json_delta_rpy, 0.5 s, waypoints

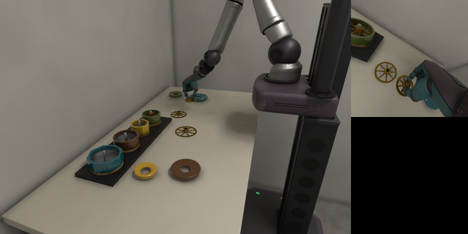R 468 -63 81, 0 0 -100, 98 -22 0, 8, tips 16 30 124, 15 61 125, 7 45 62, -10 43 56, -22 41 51. Base. Camera 111 988 490, 35 -83 -42, -93 -37 -5

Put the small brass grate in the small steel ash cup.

{"arm": {"position": {"x": 83.4, "y": 201.3, "z": 28.7}, "rotation": {"roll": 0.0, "pitch": -0.4, "yaw": 22.6}, "grip": 0.00, "thumb": {"thumb_x": 0.8, "thumb_y": 13.2, "thumb_z": -3.8}, "index": {"index_x": 2.1, "index_y": -12.3, "index_z": -4.1}, "middle": {"middle_x": 0.0, "middle_y": 0.0, "middle_z": -0.1}, "ring": {"ring_x": -0.1, "ring_y": 0.3, "ring_z": -0.2}, "little": {"little_x": 0.7, "little_y": -0.8, "little_z": 0.7}}, "base": {"forward": -0.1, "left": 0.2, "turn_left": 0.0}}
